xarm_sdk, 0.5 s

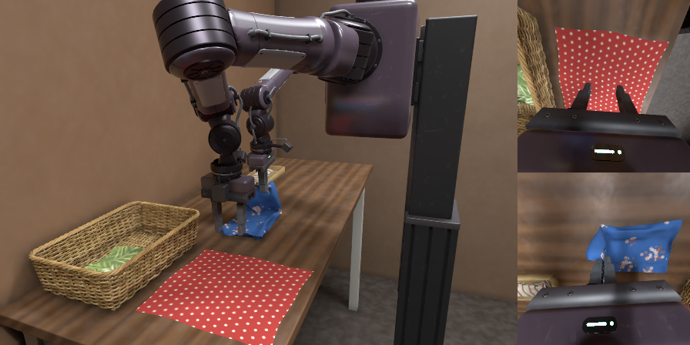R 373 -112 100, 1 -8 -100, -5 100 -8, 2. L 303 251 131, 0 0 -100, -100 0 0, 47. Base. Camera -73 930 489, 39 -88 -29, -92 -40 -3
right.set_servo_cartesian([372.9, -111.7, 100.3, -175.4, 0.1, -177.2])
right.set_gripper_position(19)
left.set_servo_cartesian([302.5, 251.1, 131.4, 179.9, 0.1, -89.8])
left.set_gripper_position(360)
base.move(0.0, 0.0, 0.0)

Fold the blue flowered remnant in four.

right.set_servo_cartesian([370.9, -55.8, 102.4, -169.1, -0.1, -177.2])
right.set_gripper_position(24)
left.set_servo_cartesian([302.5, 251.2, 131.4, 179.9, 0.1, -89.8])
base.move(0.0, 0.1, 0.0)
